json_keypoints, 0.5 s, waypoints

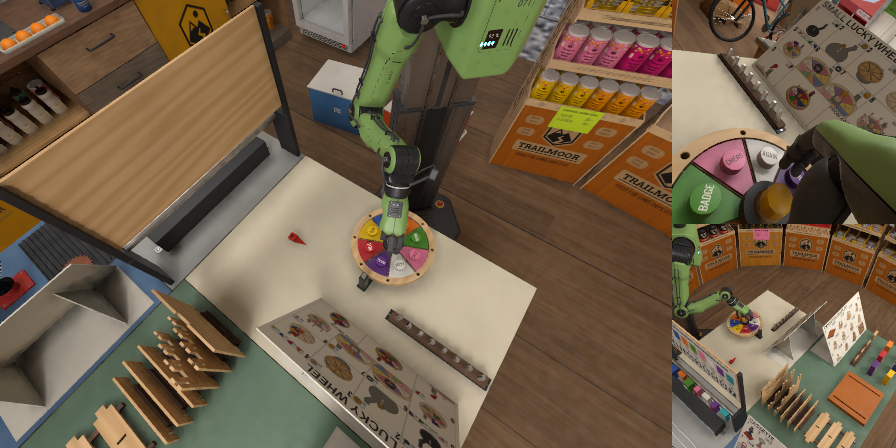R 390 -233 93, 0 0 -100, 96 -29 0, 73, tips 15 2 124, 24 90 126, 6 91 125, -10 40 66. Base. Camera 727 -381 849, -46 -1 -89, 10 99 -6
{"arm": {"points": [390.4, -233.1, 213.1, 345.9, -219.5, 93.1, 435.1, -246.4, 93.1], "thumb": [14.9, 2.3, 123.8], "index": [23.7, 90.3, 125.6], "middle": [6.0, 90.6, 125.1], "ring": [-9.8, 40.3, 66.1]}, "base": [0.0, 0.0, 0.000]}

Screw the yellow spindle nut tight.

{"arm": {"points": [388.2, -220.9, 210.3, 351.2, -226.2, 89.9, 427.5, -236.9, 91.6], "thumb": [15.0, 11.2, 124.6], "index": [23.7, 83.2, 125.6], "middle": [6.0, 81.7, 125.1], "ring": [-9.8, 40.4, 65.5]}, "base": [0.1, 0.0, 0.000]}
